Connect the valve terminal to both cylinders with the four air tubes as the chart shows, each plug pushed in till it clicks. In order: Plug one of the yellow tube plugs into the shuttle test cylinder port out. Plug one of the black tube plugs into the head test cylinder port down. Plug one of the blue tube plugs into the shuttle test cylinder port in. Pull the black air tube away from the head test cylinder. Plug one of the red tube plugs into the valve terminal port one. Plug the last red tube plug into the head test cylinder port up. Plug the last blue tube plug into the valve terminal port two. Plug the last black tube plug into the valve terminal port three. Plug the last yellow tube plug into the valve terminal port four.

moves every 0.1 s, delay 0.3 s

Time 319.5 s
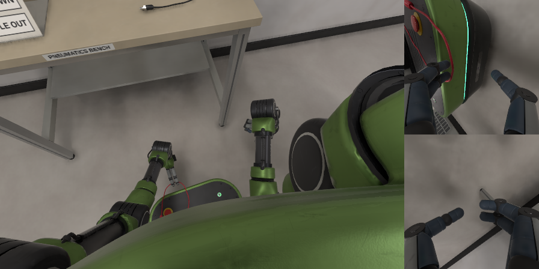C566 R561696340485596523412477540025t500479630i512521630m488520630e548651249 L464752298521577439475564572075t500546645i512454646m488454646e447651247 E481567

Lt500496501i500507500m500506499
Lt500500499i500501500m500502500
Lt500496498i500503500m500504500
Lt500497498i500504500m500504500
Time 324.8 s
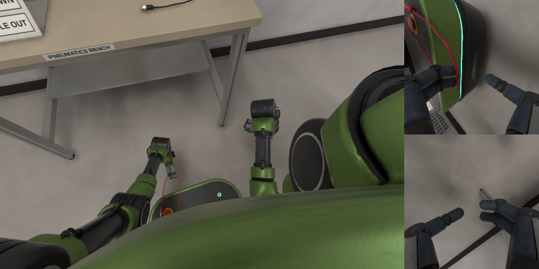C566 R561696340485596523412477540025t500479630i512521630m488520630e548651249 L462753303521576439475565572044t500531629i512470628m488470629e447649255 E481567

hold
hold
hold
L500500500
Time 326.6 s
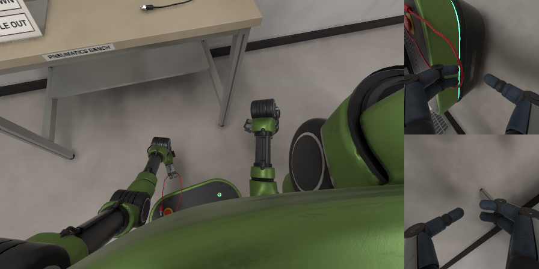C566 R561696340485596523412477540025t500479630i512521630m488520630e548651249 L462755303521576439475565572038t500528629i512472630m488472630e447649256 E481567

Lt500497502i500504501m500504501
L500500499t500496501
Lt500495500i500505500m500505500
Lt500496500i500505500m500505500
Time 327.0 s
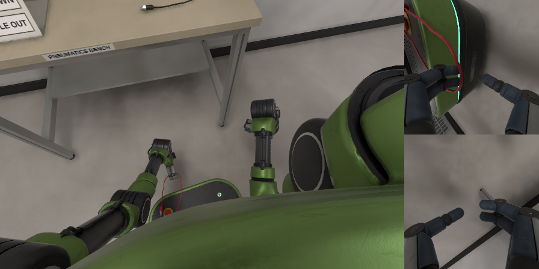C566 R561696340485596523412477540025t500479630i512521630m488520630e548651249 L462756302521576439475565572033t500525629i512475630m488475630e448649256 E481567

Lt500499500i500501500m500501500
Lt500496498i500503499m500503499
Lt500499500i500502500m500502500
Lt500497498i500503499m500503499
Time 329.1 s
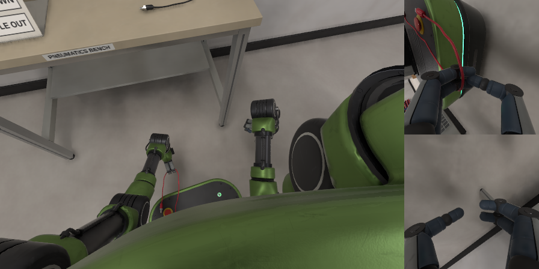C566 R561696340485596523412477540025t500479630i512521630m488520630e548651249 L461747306521577439475564573000t500501626i512498629m488497628e447650253 E481567

hold
Lt500490493
hold
hold
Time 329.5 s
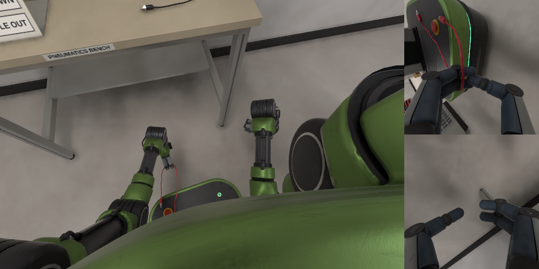C566 R561696340485596523412477540025t500479630i512521630m488520630e548651249 L460736308521577439475564573000t500501626i512498629m488498628e446651249 E481567

hold
Lm500509495
hold
hold
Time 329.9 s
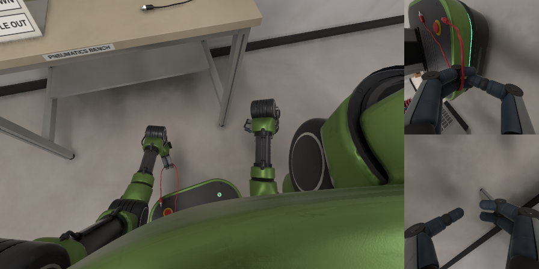C566 R561696340485596523412477540025t500479630i512521630m488520630e548651249 L460735309521576439475564572000t500501626i512498629m488497628e446651249 E481567

hold
hold
hold
hold
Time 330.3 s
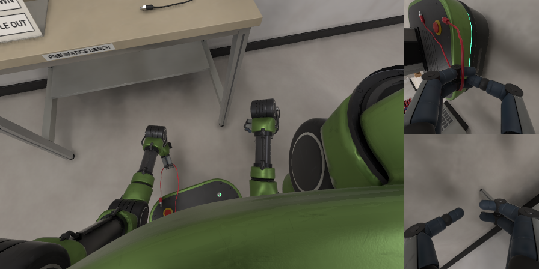C566 R561696340485596523412477540025t500479630i512521630m488520630e548651249 L460735309521576439475565572000t500501626i512498629m488498629e446651249 E481567

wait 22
L500499500
R500497499 L500497500
R500493499e500494500 L500494500e500494500
R500489500e500489500 L500489499e500489500
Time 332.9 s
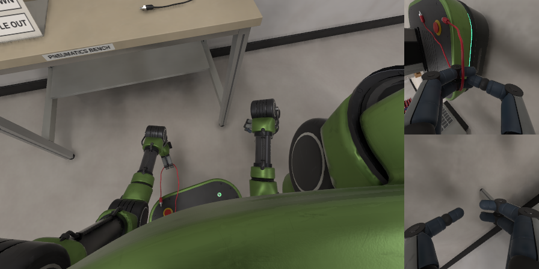C566 R561696340485596523412477540025t500479630i512521630m488520630e548651249 L460735309521576439475565572000t500501626i512498629m488498629e446651249 E481567

R500485500e500484500 L500485499e500484501
R500481500e500480500 L500481499e500480501
R500476499e500476500 L500477500e500476501
R500472499e500473500 L500472500e500473500
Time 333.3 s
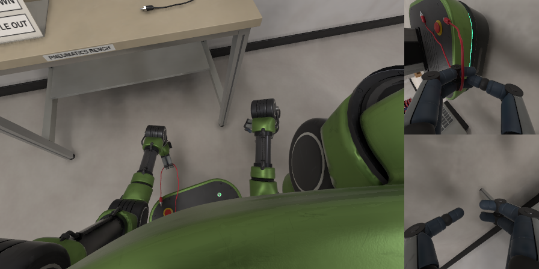C566 R561696340485596523412477540025t500479630i512521630m488520630e548651249 L460735309521576439475565572000t500501626i512498629m488498629e446650249 E481567

R500468499e500472501 L500468500e500472499
R500465499e500472501 L500464500e500472498
R500466500e500472501 L500466499e500472498
R500468500e500472501 L500468500e500472499
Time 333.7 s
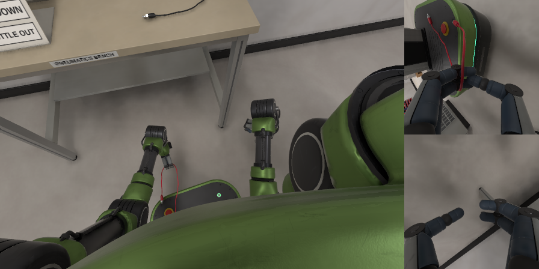C566 R561696340485596523412477540025t500479630i512521630m488520630e548651249 L460735309521576439475565572000t500501626i512498629m488498629e446651249 E481567

R500470500e500472501 L500471499e500472500
R500471499e500472500 L500471500e500472500
R500472499e500472500 L500472500e500472501
R500472499e500472500 L500472499e500472501
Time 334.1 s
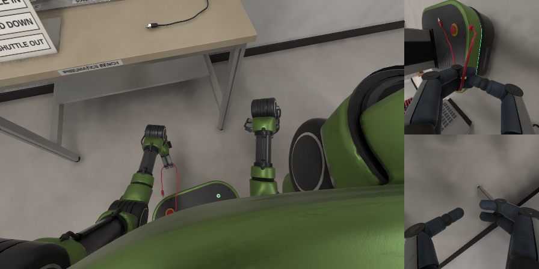C566 R561695340485596523412477540025t500479630i512521630m488520630e548650249 L460733309521576439475564572000t500501626i512498629m488498629e446650249 E481567

R500471499e500472500 L500471499e500472500
R500472499e500472500 L500472499e500472500
R500472499e500472500 L500472500e500472501
R500473500e500472500 L500473500e500472501
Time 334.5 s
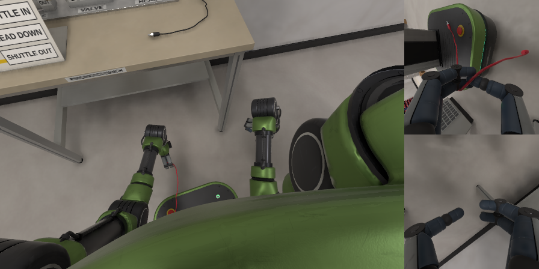C566 R561694340485596523412477540025t500479630i512521630m488520630e548651249 L460733309521576439475565572000t500501626i512498629m488498629e446651249 E481567

R500471500e500472501 L500471500e500472500
R500471500e500472501 L500471499e500472500
R500471499e500472500 L500471499e500472500
R500471499e500472500 L500472499e500472500
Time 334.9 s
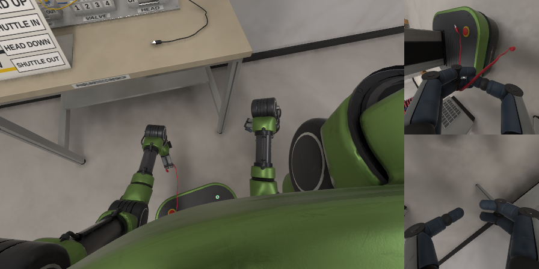C566 R561695340485596523412477540025t500479630i512521630m488520630e548650249 L460733309521576439475565572000t500501626i512498629m488498629e446650249 E481567

R499472499e500472500 L500472500e500472501
R499472499e500472500 L500472500e500472501
R500472499e500472500 L500472500e500472501
R500472499e500472500 L500472499e500472500
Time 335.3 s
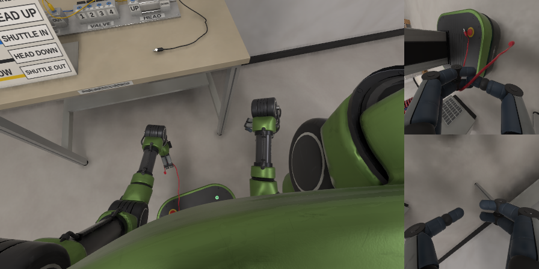C566 R561694340485596523412477540025t500479630i512521630m488520630e548651249 L460733308521576439475565572000t500501626i512498629m488498629e446651248 E481567

R500472499e500472500 L500472499e500472500
R500472499e500472500 L500472499e500472500
R500471499e500472501 L500471499e500472500
R500471500e500472501 L500471500e500472500
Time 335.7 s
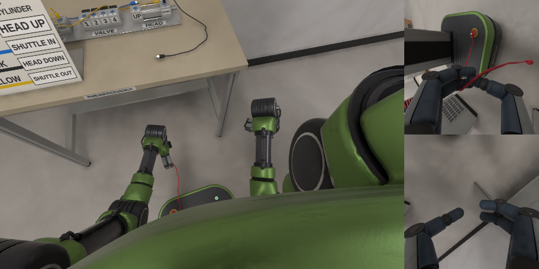C566 R561694340485596523412477540025t500479630i512521630m488520630e548651249 L460733309521576439475565572000t500501626i512498629m488498629e446651249 E481567

R500471500e500472501 L499472500e500472501
R500471500e500472501 L499471500e500472500
R500472499e500472500 L500472499e500472501
R500471499e500472500 L500471499e500472500
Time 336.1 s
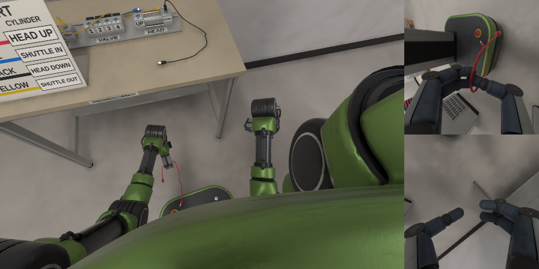C566 R561694340485596523412477540025t500479630i512521630m488520630e548650249 L460733309521576439475564572000t500501626i512498629m488498629e446650248 E481567

R500471499e500472500 L500471499e500472500
R500471499e500472500 L500471499e500472500
R500472499e500472500 L500472499e500472501
R500473499e500472500 L500473499e500472501
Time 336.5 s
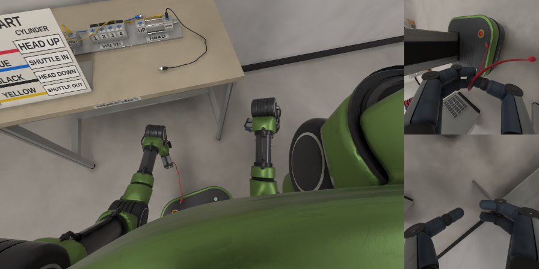C566 R561694340485596523412477540025t500479630i512521630m488520630e548651249 L460733309521576439475565572000t500501626i512498629m488498629e446651248 E481567

R500472499e500472500 L500472500e500472501
R500472499e500472500 L500472500e500472501
R500471499e500472500 L500471500e500472501
R500472499e500472500 L500472499e500472500
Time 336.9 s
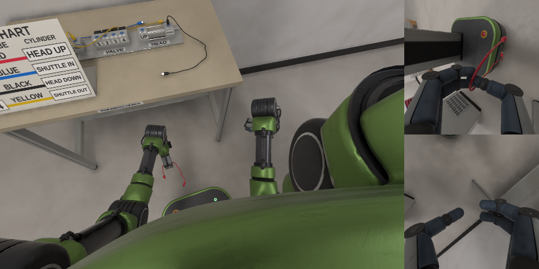C566 R561695340485596523412477540025t500479630i512521630m488520630e548651249 L460733308521576439475565572000t500501626i512498629m488498629e446651248 E481567

R500472499e500472500 L500472499e500472500
R499472499e500472500 L500472499e500472500
R499474499e500472500 L500474499e500472501
R500478499e500472499 L500478499e500471503
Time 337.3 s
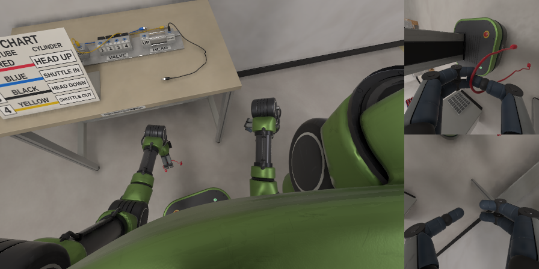C566 R561695340485596523412477540025t500479630i512521630m488520630e548650249 L460733309521576439475565572000t500501626i512498629m488498629e446650249 E481567

R500482499e500477500 L500482499e500476503
R500487499e500483500 L500487499e500483502
R500491499 L500491500e500491501
hold
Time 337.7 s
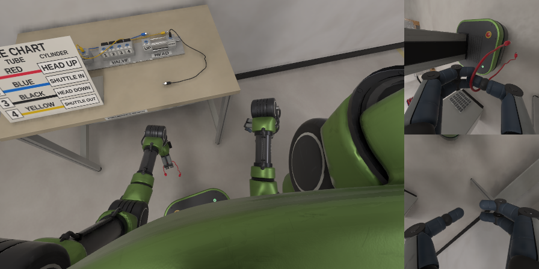C566 R561695340485596523412477540025t500479630i512521630m488520630e548651249 L460734308521576439475565572000t500501626i512498629m488498629e446651249 E481567

hold
hold
hold
hold
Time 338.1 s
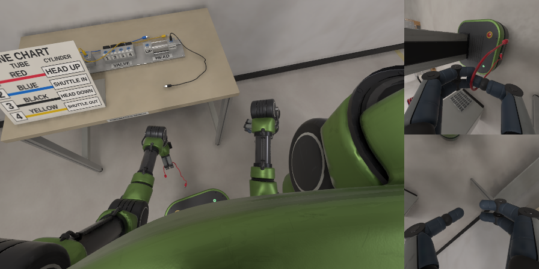C566 R561696340485596523412477540025t500479630i512521630m488520630e548651249 L460735309521576439475565572000t500501626i512498629m488498629e446651249 E481567

R500496499e500497501 L500497499e500497500
R500491499e500492501 L500491499e500492500
R500484499e500484501 L500484499e500484500
R500476499e500478501 L500476499e500477500
